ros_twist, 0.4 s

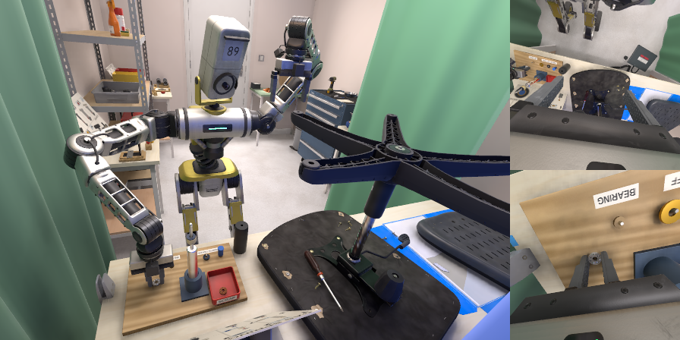R 477 -268 29, 0 0 -100, 1 100 0, 23. L 261 211 533, 0 0 -100, 0 100 0, 110. Base. Camera 1002 -207 707, -80 35 -49, 35 93 9

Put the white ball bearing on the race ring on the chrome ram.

right_twist: {linear: {x: 0.001, y: 0.000, z: 0.060}, angular: {x: 0.00, y: 0.00, z: 0.00}}
right_gripper: {position: 0.000}
left_twist: {linear: {x: 0.000, y: 0.000, z: 0.000}, angular: {x: 0.00, y: 0.00, z: 0.00}}
left_gripper: {position: 0.110}
cmd_vel: {linear: {x: 0.000, y: 0.000}, angular: {z: 0.000}}
